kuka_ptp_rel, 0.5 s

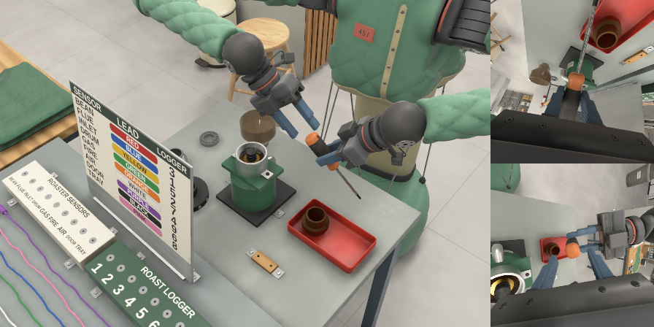R joints 108 43 -95 118 123 -52 62, 635 24 259, -7 66 -75, -8 74 67, 56. L joints 128 51 -127 126 -49 32 144, 629 81 198, 7 -70 -71, 99 10 0, 32. Torso joints 512. Camera 1343 394 989, -55 -42 -72, -56 83 -5

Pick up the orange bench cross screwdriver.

R: PTP_REL {A1 -1.15, A2 -3.09, A3 -2.24, A4 0.32, A5 -3.37, A6 3.87, A7 2.30}
L: PTP_REL {A1 0.03, A2 0.00, A3 -0.03, A4 0.05, A5 -0.05, A6 -0.05, A7 0.04}
L: GRIP(0.4)
